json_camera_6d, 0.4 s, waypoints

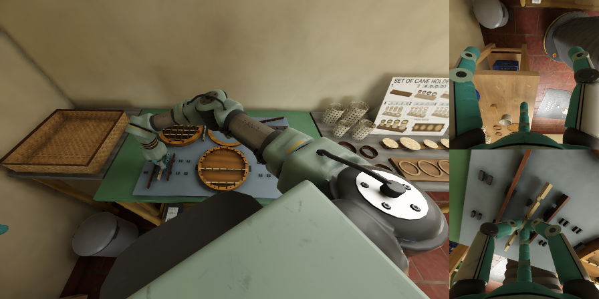R -289 69 706, 0 61 79, 100 2 -1, 1, tips 0 -12 146, 5 4 146, -6 4 146. L -514 189 266, 0 61 80, 86 -40 31, 142, tips 0 82 147, 71 -41 147, -71 -41 147. Base. Head -30 53. Camera 645, 0 -60 -80
{"right": {"position": [-0.289, 0.069, 0.706], "rotation": [0.027, -0.794, 0.608, 1.000, 0.023, -0.014], "gripper": 0.001, "thumb": [0.000, -0.012, 0.146], "index": [0.005, 0.004, 0.146], "middle": [-0.006, 0.004, 0.146]}, "left": {"position": [-0.514, 0.189, 0.266], "rotation": [-0.506, -0.687, 0.521, 0.862, -0.402, 0.308], "gripper": 0.142, "thumb": [0.000, 0.082, 0.147], "index": [0.071, -0.041, 0.147], "middle": [-0.071, -0.041, 0.147]}, "base": [0.000, 0.000, 0.000], "head": [-0.531, 0.919]}

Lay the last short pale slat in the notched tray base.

{"right": {"position": [-0.226, 0.034, 0.688], "rotation": [0.365, -0.747, 0.556, 0.931, 0.295, -0.215], "gripper": 0.002, "thumb": [0.000, 0.002, 0.139], "index": [-0.011, -0.007, 0.134], "middle": [0.009, -0.006, 0.134]}, "left": {"position": [-0.514, 0.189, 0.266], "rotation": [-0.506, -0.688, 0.520, 0.862, -0.401, 0.309], "gripper": 0.142, "thumb": [0.000, 0.082, 0.147], "index": [0.071, -0.041, 0.147], "middle": [-0.071, -0.041, 0.147]}, "base": [0.000, 0.000, 0.000], "head": [-0.530, 0.919]}
